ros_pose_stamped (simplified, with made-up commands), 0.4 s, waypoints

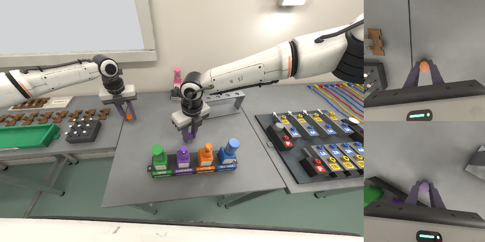R 438 -17 29, 0 0 -100, 56 -83 0, 30. L 540 274 28, 0 0 -100, 29 -96 0, 30. Base. Camera 147 3 486, 64 3 -77, 4 -100 0
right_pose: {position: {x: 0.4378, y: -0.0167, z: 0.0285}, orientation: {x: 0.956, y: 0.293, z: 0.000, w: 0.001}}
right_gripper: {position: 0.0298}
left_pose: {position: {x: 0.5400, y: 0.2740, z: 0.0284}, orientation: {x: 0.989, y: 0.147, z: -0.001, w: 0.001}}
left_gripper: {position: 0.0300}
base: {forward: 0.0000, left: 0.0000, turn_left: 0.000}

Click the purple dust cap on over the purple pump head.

right_pose: {position: {x: 0.3856, y: -0.0067, z: 0.1685}, orientation: {x: 0.956, y: 0.292, z: 0.000, w: 0.001}}
right_gripper: {position: 0.0183}
left_gripper: {position: 0.0177}
base: {forward: -0.0001, left: 0.0000, turn_left: 0.000}
